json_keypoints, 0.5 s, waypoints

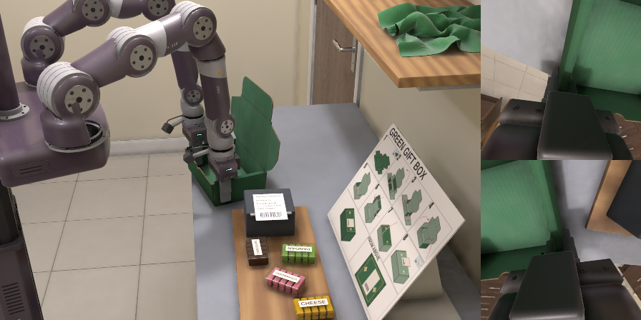R 426 -105 889, 2 1 -100, -2 -100 -1, 13. L 428 119 886, 1 0 -100, -2 -100 0, 13. Base. Camera -74 -1398 1768, 34 80 -49, 92 -40 -2
{"right": {"points": [423.8, -106.7, 1008.9, 426.5, -89.0, 889.1, 425.9, -121.9, 888.7]}, "left": {"points": [427.5, 119.1, 1006.0, 428.0, 102.8, 886.0, 428.6, 135.8, 886.0]}, "base": [0.0, 0.0, 0.000]}

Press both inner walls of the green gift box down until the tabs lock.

{"right": {"points": [417.0, -109.6, 1009.7, 431.3, -78.3, 891.9, 431.0, -130.1, 889.5]}, "left": {"points": [429.7, 118.9, 994.1, 428.6, 109.2, 874.1, 428.9, 129.2, 874.2]}, "base": [0.1, -0.1, 0.000]}
